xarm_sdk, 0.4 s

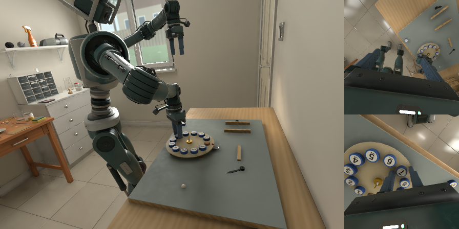R 281 -288 59, 0 -1 -100, -5 100 -1, 39. L 410 -76 412, 0 0 -100, 0 -100 0, 110. Base. Camera 29 -1015 453, 29 89 -36, 93 -35 -13
right.set_servo_cartesian([280.7, -288.3, 58.8, -179.7, 0.1, -177.3])
right.set_gripper_position(298)
left.set_servo_cartesian([409.8, -75.9, 412.0, 180.0, 0.0, 0.1])
left.set_gripper_position(850)
base.move(0.0, 0.0, 0.0)

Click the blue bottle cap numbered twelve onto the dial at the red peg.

right.set_servo_cartesian([300.5, -254.4, 77.1, -179.8, 0.1, -193.2])
left.set_servo_cartesian([409.6, -75.7, 411.8, 180.0, 0.0, 0.1])
base.move(0.0, -0.1, 0.0)
